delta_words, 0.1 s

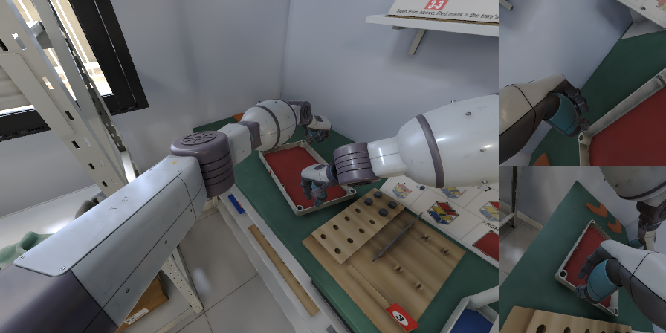R 217 515 412, 19 98 -3, -34 10 94, 14, tips 21 41 153, 30 75 154, 6 75 155. L 303 513 755, 8 93 36, -92 21 -34, 14, tips 21 -41 153, 34 -75 155, 9 -75 155. Base. Head -1 42. Camera 594, 0 67 74, 100 0 0

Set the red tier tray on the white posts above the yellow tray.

R left 1 down 10 close 1t500500500i500500500m500501499 L right 1 down 10 ccw 1 open 1t500501500i500500500m500500500 B500500500 E501500
